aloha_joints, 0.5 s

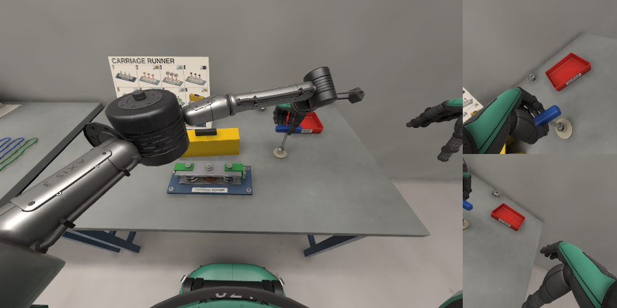R joints -5 62 41 116 64 -88 13, 428 -479 1021, 1 0 -100, 99 -14 1, 96, tips 15 -12 123, 21 106 124, 4 106 125, -13 107 122, -28 104 102. L joints 92 -13 -87 59 47 -80 76, 561 -188 938, 1 0 -100, -100 -2 -1, 18, tips 15 -29 125, 21 -61 126, 4 -62 125, -12 -63 122, -28 -65 109. Torso joints 240. Base. Camera 138 2 1288, 65 2 -76, 2 -100 0
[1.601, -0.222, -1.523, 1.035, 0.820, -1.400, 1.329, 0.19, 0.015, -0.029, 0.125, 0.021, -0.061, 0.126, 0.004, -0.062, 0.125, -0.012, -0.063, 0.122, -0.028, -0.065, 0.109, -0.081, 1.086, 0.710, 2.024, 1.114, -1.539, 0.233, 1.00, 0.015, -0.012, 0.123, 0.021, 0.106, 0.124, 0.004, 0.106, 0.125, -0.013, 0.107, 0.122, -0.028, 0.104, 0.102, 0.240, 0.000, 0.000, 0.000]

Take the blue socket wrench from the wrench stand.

[1.601, -0.223, -1.523, 1.033, 0.820, -1.400, 1.328, 0.00, 0.018, -0.060, 0.113, 0.020, -0.044, 0.120, 0.004, -0.055, 0.123, -0.013, -0.055, 0.121, -0.028, -0.056, 0.109, -0.081, 1.085, 0.710, 2.025, 1.114, -1.540, 0.233, 1.00, 0.015, -0.012, 0.123, 0.021, 0.106, 0.124, 0.004, 0.106, 0.125, -0.013, 0.107, 0.122, -0.028, 0.104, 0.102, 0.240, 0.000, 0.000, 0.000]
